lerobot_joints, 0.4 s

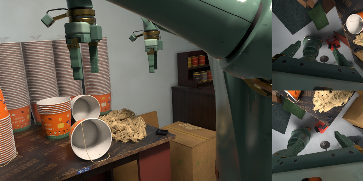R joints 127 92 -92 114 161 -149 85, 353 -473 341, -1 1 -100, 0 -100 -1, 110. L joints 131 4 -99 77 157 -111 107, 474 -29 393, 0 0 -100, 0 -100 0, 110. Torso joints 269. Camera 230 590 467, 18 -96 -20, -98 -18 -6
{"right_j1.pos": 127.3, "right_j2.pos": 92.2, "right_j3.pos": -92.2, "right_j4.pos": 114.1, "right_j5.pos": 160.7, "right_j6.pos": -148.5, "right_j7.pos": 84.5, "right_grip.pos": 100, "left_j1.pos": 130.9, "left_j2.pos": 4.1, "left_j3.pos": -98.7, "left_j4.pos": 77.4, "left_j5.pos": 157.0, "left_j6.pos": -111.0, "left_j7.pos": 107.4, "left_grip.pos": 100, "t1.pos": 268.6}

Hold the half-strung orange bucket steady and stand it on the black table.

{"right_j1.pos": 125.4, "right_j2.pos": 92.7, "right_j3.pos": -95.9, "right_j4.pos": 120.0, "right_j5.pos": 141.2, "right_j6.pos": -129.3, "right_j7.pos": 79.4, "right_grip.pos": 50, "left_j1.pos": 130.9, "left_j2.pos": 4.1, "left_j3.pos": -98.7, "left_j4.pos": 77.4, "left_j5.pos": 157.0, "left_j6.pos": -111.0, "left_j7.pos": 107.3, "left_grip.pos": 100, "t1.pos": 268.6}
